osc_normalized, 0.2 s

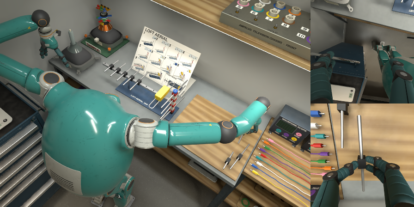R 482 -630 83, 0 0 -100, 9 100 0, 15, tips 0 -17 145, 12 15 146, -12 15 147. L 215 377 334, 0 0 -100, 0 -100 0, 126, tips 0 75 145, 12 -74 147, -12 -74 147. Base. Camera -402 -456 1186, 57 24 -78, 46 -89 6

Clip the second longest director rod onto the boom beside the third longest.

[0.004, 0.140, 0.063, 0.000, 0.000, 0.000, 1.00, 0.000, 0.000, 0.000, 0.000, 0.000, 0.000, 0.000, 0.000, 0.000, 0.000, 0.000, 0.000, 0.000, 0.000, 0.000, -1.00, 0.000, 0.000, 0.000, 0.000, 0.000, 0.000, 0.000, 0.000, 0.000, 0.000, 0.000, 0.000]
